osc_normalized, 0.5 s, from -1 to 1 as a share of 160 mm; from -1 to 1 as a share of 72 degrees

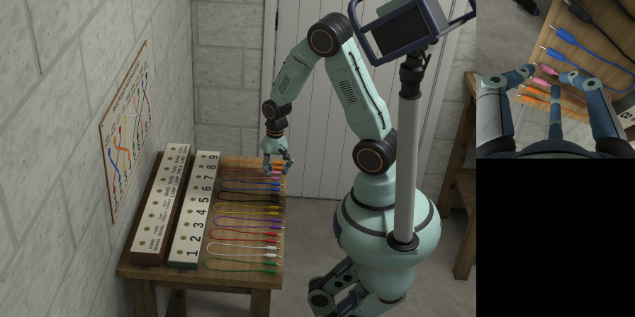R 289 -176 41, 2 0 -100, 100 0 2, 34, tips 0 -45 147, 14 7 147, -14 7 147. Base. Camera 269 1469 1239, 7 -82 -57, -100 -9 2

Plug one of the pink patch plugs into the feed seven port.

[-0.003, 0.002, -0.054, 0.000, 0.000, 0.000, 0.52, 0.000, 0.000, 0.000, 0.000, 0.000, 0.000, 0.000, 0.000, 0.000, 0.000, 0.000, 0.000]
